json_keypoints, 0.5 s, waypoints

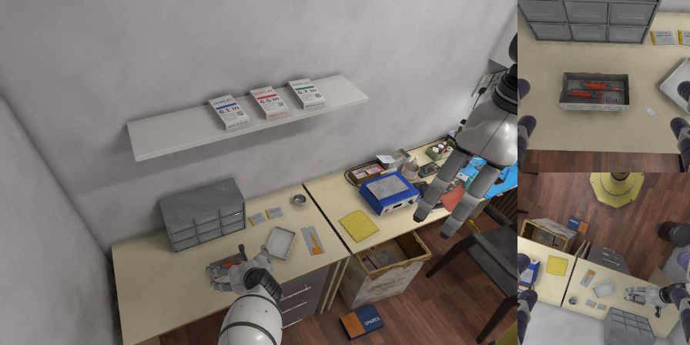R 443 -149 791, 0 0 -100, 0 100 0, 202, tips 29 -117 235, 29 116 235, -29 116 235, -29 -116 235. L 920 118 171, 62 -25 -74, -36 -93 1, 202, tips 29 117 235, 29 -117 235, -29 -117 235, -29 117 235. Camera 420 519 1345, 50 -50 -71, -71 -71 1
{"right": {"points": [442.8, -148.3, 910.5, 443.0, -259.4, 790.8, 442.9, -37.7, 790.3], "thumb": [29.5, -116.6, 234.7], "index": [29.5, 116.3, 234.7], "middle": [-29.5, 116.3, 234.7], "ring": [-29.5, -116.4, 234.7]}, "left": {"points": [845.5, 147.1, 260.0, 880.8, 14.0, 172.2, 959.7, 221.2, 169.6], "thumb": [29.5, 116.8, 234.5], "index": [29.5, -116.8, 234.5], "middle": [-29.5, -116.8, 234.5], "ring": [-29.5, 116.8, 234.5]}}

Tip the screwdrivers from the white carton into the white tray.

{"right": {"points": [443.0, -148.6, 910.2, 443.0, -259.4, 790.2, 443.0, -37.7, 790.3]}, "left": {"points": [874.5, 145.4, 214.1, 913.1, 10.2, 130.8, 995.8, 215.9, 130.4], "index": [29.5, -116.9, 234.5], "middle": [-29.5, -116.9, 234.5], "ring": [-29.5, 116.9, 234.5]}}
